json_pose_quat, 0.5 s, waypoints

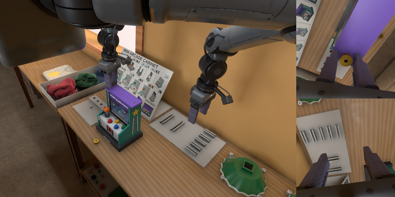R 404 -308 261, 0 0 -100, -100 0 0, 68. L 294 97 250, 0 -1 -100, -95 -30 0, 31. Base. Camera -122 -534 728, 58 55 -60, 71 -70 6
{"right": {"position": [0.404, -0.308, 0.261], "rotation": [0.002, -0.707, 0.707, 0.000], "gripper": 0.068}, "left": {"position": [0.294, 0.097, 0.250], "rotation": [0.003, 0.807, -0.591, 0.003], "gripper": 0.031}, "base": [0.000, 0.000, 0.000]}

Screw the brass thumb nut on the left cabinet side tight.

{"right": {"position": [0.404, -0.309, 0.262], "rotation": [0.003, -0.707, 0.707, 0.000]}, "left": {"rotation": [0.002, 0.998, -0.059, 0.001]}}
